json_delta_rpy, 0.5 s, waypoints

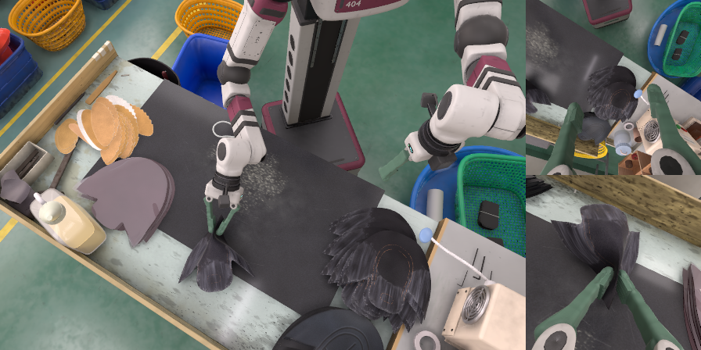R 479 -482 49, 65 -40 -65, -52 -85 -1, 3. L 523 -63 307, 0 0 -100, 0 100 0, 100. Camera 737 -430 993, -36 10 -93, 25 97 0

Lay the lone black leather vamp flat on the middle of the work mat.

{"right": {"position": {"x": -111.1, "y": 60.4, "z": -0.9}, "rotation": {"roll": 0.9, "pitch": 2.0, "yaw": 1.2}, "grip": 0.00}, "left": {"position": {"x": -0.5, "y": -0.1, "z": -0.1}}}
